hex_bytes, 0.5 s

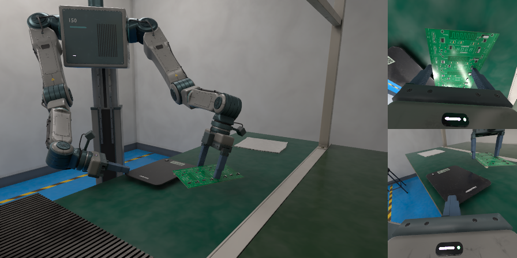R -231 322 857, 87 35 35, 37 0 -93, 0. L 50 294 796, -28 95 -13, 44 0 -90, 98. Camera 353, 0 20 98, 100 -1 0

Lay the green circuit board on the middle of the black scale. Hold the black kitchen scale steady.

8027FC7FD800800800FFF57B2FD8697E98097C022E
